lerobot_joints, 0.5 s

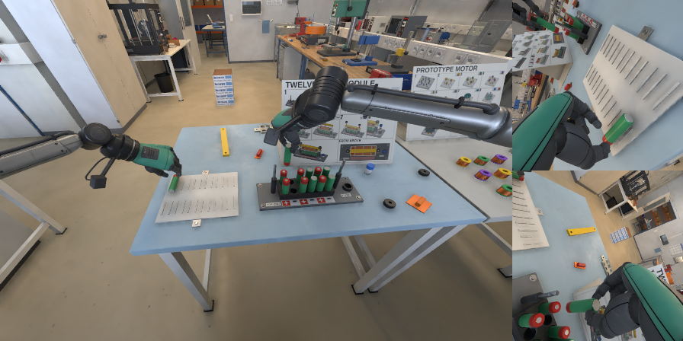R joints 103 35 -90 104 57 -66 31, 569 -34 169, 27 -22 -94, 77 64 7, 7, tips 17 31 124, 16 61 126, 7 45 63, -10 43 56, -22 42 51. L joints 80 75 -82 93 112 -48 -82, 548 333 50, 40 10 -91, -18 98 4, 12, tips 15 -28 124, 15 -67 126, 6 -43 74, -10 -40 66, -22 -39 59. Torso joints 244. Base. Head 6 35. Camera 143 9 453, 74 8 -67, 10 -99 -1
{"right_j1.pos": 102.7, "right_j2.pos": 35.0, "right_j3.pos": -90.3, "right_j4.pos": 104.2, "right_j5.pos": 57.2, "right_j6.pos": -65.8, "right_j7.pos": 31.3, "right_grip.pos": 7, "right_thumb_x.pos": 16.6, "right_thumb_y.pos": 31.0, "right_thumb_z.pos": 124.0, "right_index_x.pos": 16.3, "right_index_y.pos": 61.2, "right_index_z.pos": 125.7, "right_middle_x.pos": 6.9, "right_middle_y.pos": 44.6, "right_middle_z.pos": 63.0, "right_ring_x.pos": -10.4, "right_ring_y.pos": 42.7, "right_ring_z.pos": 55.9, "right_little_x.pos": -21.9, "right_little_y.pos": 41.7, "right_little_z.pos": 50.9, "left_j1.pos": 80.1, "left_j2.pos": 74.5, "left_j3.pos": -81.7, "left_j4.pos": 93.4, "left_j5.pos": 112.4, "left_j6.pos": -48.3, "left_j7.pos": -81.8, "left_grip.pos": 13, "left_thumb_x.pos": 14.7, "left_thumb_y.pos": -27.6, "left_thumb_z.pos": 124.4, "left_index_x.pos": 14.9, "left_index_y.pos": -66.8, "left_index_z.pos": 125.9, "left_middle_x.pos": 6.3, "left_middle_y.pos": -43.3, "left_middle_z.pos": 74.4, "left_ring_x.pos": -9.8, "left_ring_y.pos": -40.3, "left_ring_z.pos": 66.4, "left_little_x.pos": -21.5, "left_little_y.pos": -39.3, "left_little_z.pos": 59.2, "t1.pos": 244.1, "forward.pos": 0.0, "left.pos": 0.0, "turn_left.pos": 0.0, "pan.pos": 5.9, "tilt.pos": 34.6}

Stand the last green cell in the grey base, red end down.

{"right_j1.pos": 102.6, "right_j2.pos": 35.0, "right_j3.pos": -89.8, "right_j4.pos": 101.8, "right_j5.pos": 60.7, "right_j6.pos": -70.1, "right_j7.pos": 35.5, "right_grip.pos": 0, "right_thumb_x.pos": 18.5, "right_thumb_y.pos": 47.2, "right_thumb_z.pos": 118.9, "right_index_x.pos": 18.4, "right_index_y.pos": 44.8, "right_index_z.pos": 120.1, "right_middle_x.pos": 6.9, "right_middle_y.pos": 44.7, "right_middle_z.pos": 63.0, "right_ring_x.pos": -10.7, "right_ring_y.pos": 43.0, "right_ring_z.pos": 55.5, "right_little_x.pos": -21.5, "right_little_y.pos": 41.7, "right_little_z.pos": 50.9, "left_j1.pos": 80.2, "left_j2.pos": 74.7, "left_j3.pos": -81.6, "left_j4.pos": 93.5, "left_j5.pos": 112.4, "left_j6.pos": -48.4, "left_j7.pos": -81.8, "left_grip.pos": 13, "left_thumb_x.pos": 14.5, "left_thumb_y.pos": -26.9, "left_thumb_z.pos": 124.7, "left_index_x.pos": 14.7, "left_index_y.pos": -66.6, "left_index_z.pos": 125.8, "left_middle_x.pos": 6.3, "left_middle_y.pos": -43.4, "left_middle_z.pos": 74.6, "left_ring_x.pos": -9.9, "left_ring_y.pos": -40.4, "left_ring_z.pos": 66.7, "left_little_x.pos": -21.3, "left_little_y.pos": -39.3, "left_little_z.pos": 59.3, "t1.pos": 243.2, "forward.pos": 0.1, "left.pos": 0.1, "turn_left.pos": 0.0, "pan.pos": 5.9, "tilt.pos": 34.5}
